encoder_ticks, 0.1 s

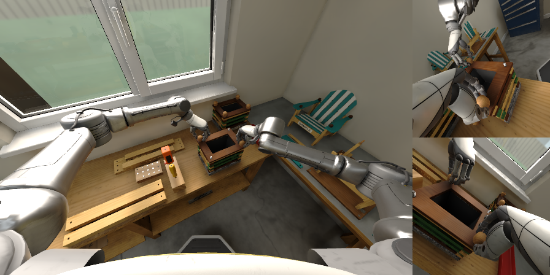R joints 36 54 -56 115 36 -57 41, 613 -204 190, 0 0 -100, 88 47 0, 23, tips 16 32 134, 26 71 135, 7 72 135, -11 66 131. L joints 66 36 -71 83 102 -56 -51, 651 34 193, 1 0 -100, 15 99 0, 24, tips 15 -31 134, 26 -71 135, 6 -71 135, -11 -66 131. Torso joints 851. Base. Head 0 49. Camera 134 -2 787, 66 0 -75, 0 -100 0
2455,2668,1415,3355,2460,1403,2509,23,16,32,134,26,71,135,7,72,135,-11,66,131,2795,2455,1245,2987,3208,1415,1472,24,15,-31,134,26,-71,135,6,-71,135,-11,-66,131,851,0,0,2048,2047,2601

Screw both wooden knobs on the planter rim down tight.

2413,2576,1453,3368,2275,1182,2783,8,16,39,132,25,66,134,7,69,134,-11,66,131,2828,2356,1285,2799,3303,1183,1128,10,15,-39,132,25,-66,134,6,-69,134,-11,-67,131,851,0,0,2048,2045,2601
